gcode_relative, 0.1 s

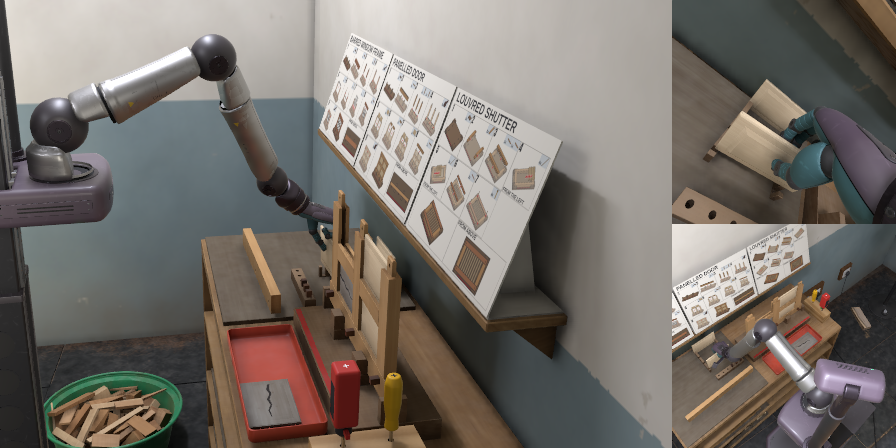R 678 99 892, 17 -1 -99, 99 -1 17, 10, tips 16 37 124, 22 61 124, 4 62 123, -10 40 66, -22 39 60. Camera 156 -1708 1653, 27 90 -35, 96 -28 3

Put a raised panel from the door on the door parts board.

G91 G1 X0.2 Y-0.7 Z0.0 A0.0 B0.0 C0.0 S0.0
